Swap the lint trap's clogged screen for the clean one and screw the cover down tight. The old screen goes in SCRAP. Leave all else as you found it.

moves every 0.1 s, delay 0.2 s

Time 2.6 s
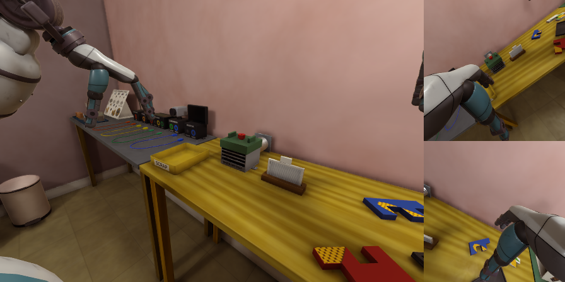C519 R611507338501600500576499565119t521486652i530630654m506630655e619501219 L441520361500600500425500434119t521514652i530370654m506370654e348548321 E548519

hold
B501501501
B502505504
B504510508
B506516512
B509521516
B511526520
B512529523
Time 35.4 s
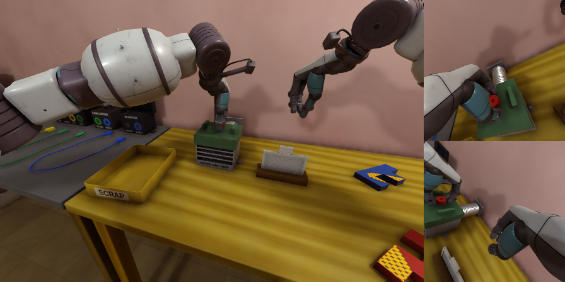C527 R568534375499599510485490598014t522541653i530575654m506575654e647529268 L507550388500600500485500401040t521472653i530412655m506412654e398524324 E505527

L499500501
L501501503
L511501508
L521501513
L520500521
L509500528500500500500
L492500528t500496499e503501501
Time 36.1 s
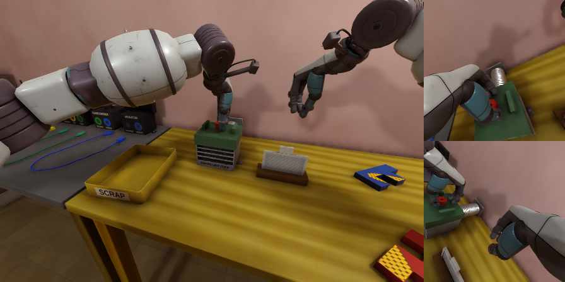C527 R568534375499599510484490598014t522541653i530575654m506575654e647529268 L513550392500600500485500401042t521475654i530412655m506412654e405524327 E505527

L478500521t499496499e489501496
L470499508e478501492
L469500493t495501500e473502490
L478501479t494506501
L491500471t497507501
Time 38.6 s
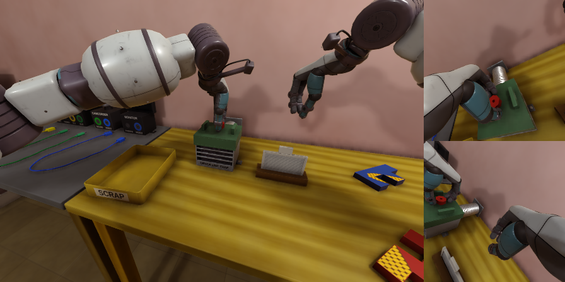C527 R568535375498599510485490598014t522541653i530575654m506575654e647529268 L507550389500600500485500401040t521472653i530412655m506412654e397525324 E505527

hold
hold
L500500498t500497500i500502500m500501500
L501499497t500494500i500506500m500504500
Lm500504500
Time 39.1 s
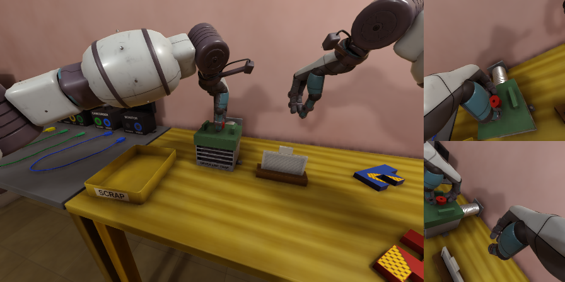C527 R568535375499599510485490598014t522541653i530575654m506575654e647529268 L507550389500600500485500401039t521472653i530412655m506412654e397525324 E505527

Lt500495500i500506500m500504501
Lt500495500i500506500m500504501
Lt500500499i500506500m500505500
Li500500499m500506499
Li500500499m500506499
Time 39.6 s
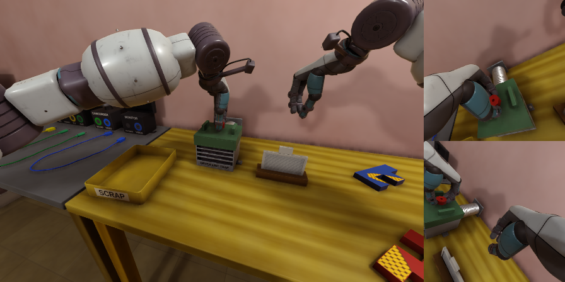C527 R568535375499599510485490598014t522541653i530575654m506575654e647529268 L507550388500600500485500401028t521466654i530419655m506417655e398525324 E505527

Lm500505500
Lt501496500i500504500m500500499
Lt501488498i500508498m500502499
L501500499500499500500t501484496i500510497m500503498
L500499500500494500500
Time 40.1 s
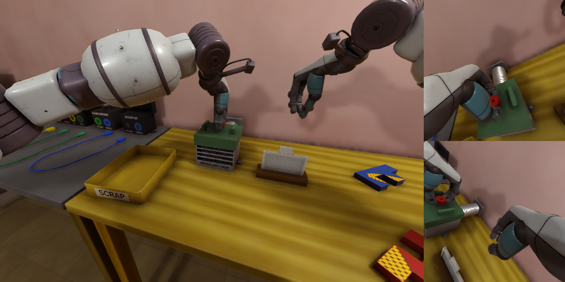C527 R568535375499599510485490598014t522541653i530575654m506575654e647529268 L507550388500600500485500401026t521468653i530420655m506423655e398525324 E505527

L500498500500489500500i499510497m501505498
L500496500500486500500t501487497
L500495500500487500500e511491503
L500496501500492500500e507491501
hold
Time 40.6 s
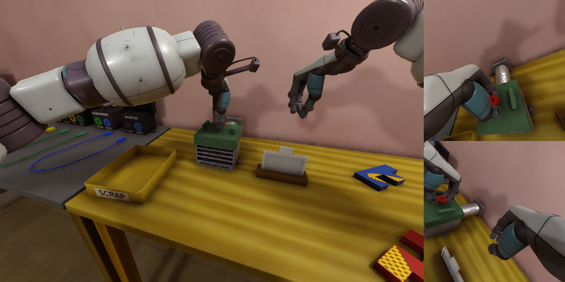C527 R568535375499599510485490598014t522541653i530575654m506575654e647529268 L507549388500600500498500400023t521465653i530421654m506423654e400523325 E505527

L500499500500499501500
hold
L500500500500500500500
L500500500
hold
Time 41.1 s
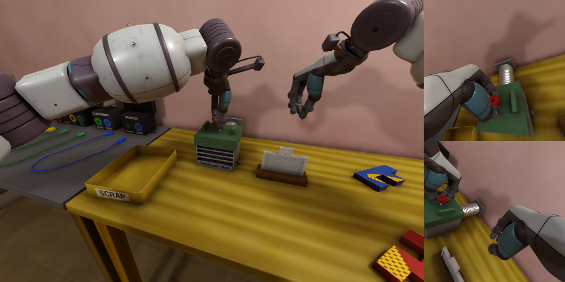C527 R568535375499599510485490598014t522541653i530575654m506576654e647529268 L507549389500600500506500400023t521465653i530421654m506423654e402521325 E505527

hold
hold
hold
L501500500
hold
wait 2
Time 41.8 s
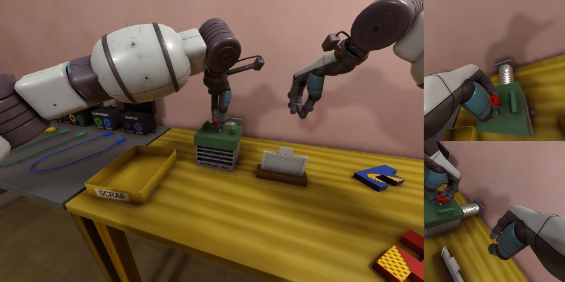C527 R568535375499599510485490598014t522541653i530575654m506576654e647529268 L508549388500600500506500400023t521465653i530421654m506423654e402521325 E505527

L500493500
L499486498500499500500
L494483488500496500500
L487486477500491500500
L481491466500487500500e486486491
L478496459500484500500t502484496i500512497m500505498e482472485
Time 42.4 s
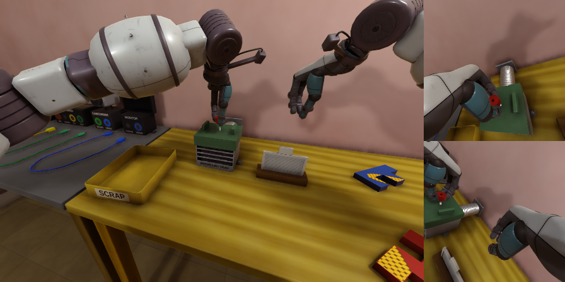C527 R568535375498599510485490598014t522541653i530575654m506576654e647529268 L507544387500600500508500400023t521465653i530421654m506423654e402519325 E505527

L476500456499482501500t503482495i500513496m500506498e480464481
L475502455499482501500t503480495i500514496m500507498e484468482
L476509456499483501500e484472482
L478519460499484501500e485483486
L483532471498488501500e490501495
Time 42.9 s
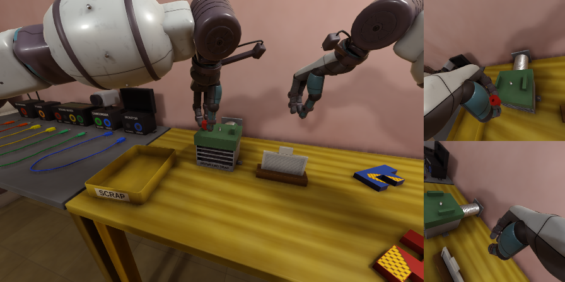C527 R568535375498599510484490598014t522541653i530575654m506576654e647529268 L495542367501600501535501406022t521465653i531422654m506423654e393507318 E505527

L490544482498492501500e494505499
L495552492e498503500
L499552497t502483495i498513496m501505498e498509503
L500549499t503480494i498515495e500519507
L500545499t502483496i499513496e500520507
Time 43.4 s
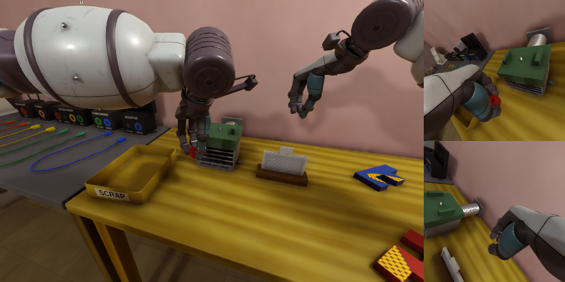C527 R568535375499599510484490598014t522541653i530575654m506576654e647529268 L488560353500600500552500414022t521465653i531422655m506424654e388504314 E505527

L500534500t502487497i499511497m500504499
L500524500
L500514500t502485496m500504498
L500510499t502486497
L500505500
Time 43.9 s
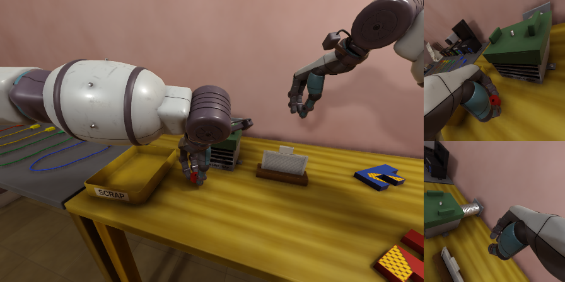C527 R568534375499599510484490598014t522541653i530575654m506576654e647529268 L488580353500600500552500414022t521465653i530421655m506424654e388512317 E505527

hold
Lt502484496i500512497
Lt503481495i500513496m501504499
Lt503479494i499514495m501505498
hold
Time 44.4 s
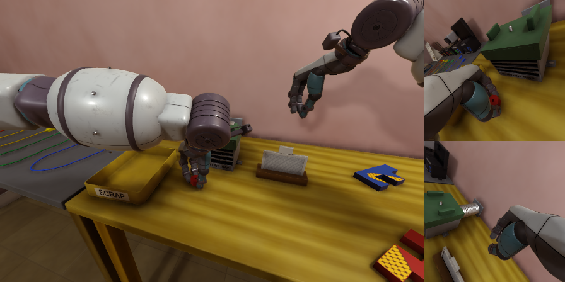C527 R568534375499599510485490598014t522541653i530575654m506576654e647529268 L488582353500600500552500414022t521465653i531422655m506424654e388514317 E505527

L500502500
Lt503480494
Lt502485496i500511497m500504499
L500501500t501495499i500504499m500501500
Lt500501500i500499500m500499500
hold
L500501500t500501500m500499500
Li500499500m500499500
L500499500t500503500i500497500m500497500
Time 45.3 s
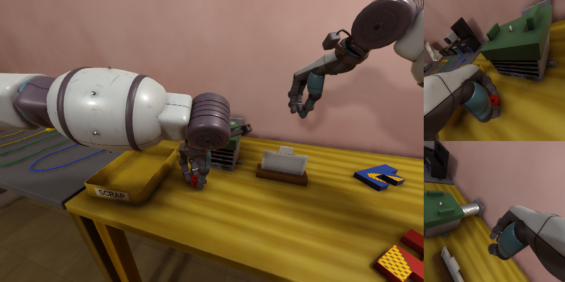C527 R568534375499599510485490598014t522541653i530575654m506576654e647529268 L487582353500600500552500414025t521467653i530420655m505423654e388514317 E505527

L500493500t500506500i499493500m500491500
L500484500500499500500i499493500m501490500
L500471500500497500500t501502500i500496500m500494500e500484496
L500461500500495500500t501498500m500499500e503478495
L500452500500492500500i500501500e507474495
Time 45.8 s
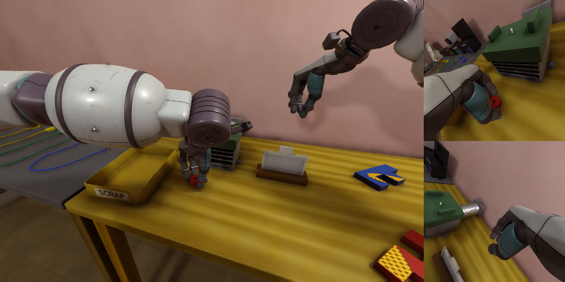C527 R568534375499599510485490598014t522541653i530575654m506576654e647529268 L487579353500600500552500415038t521472653i530414655m506415654e388513317 E505527

L500448500500490500500e510475496
L501445502500489500500e513473496
L502448505500488500500e517465493
L503456517500485501500e524460493
L505465529500483501500e529470499
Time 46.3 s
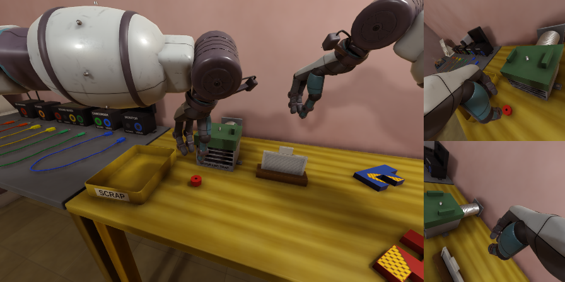C527 R568535375499599510485490598014t522541653i530575654m506576654e647529268 L488552354501600500566500424036t522470653i530414655m506413654e393497314 E505527

L508480542500482500500e533487508
L509493551500483500500e537496513
L509501555500484500500e541490510
L508502554500484501500e542492509
L508503549501485501500e541500511
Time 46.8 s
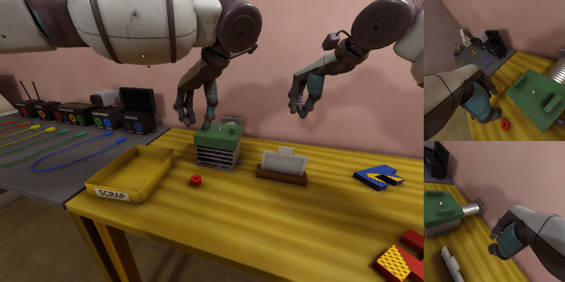C527 R568535375499599510485490598014t522541653i530575654m506576654e647529268 L491540372500600499585499448036t522470653i530414655m506414654e411488316 E505527

L508509542502487500500e536510514
L505515528502491500500e522511510
L501518513
L499512503
L500504500
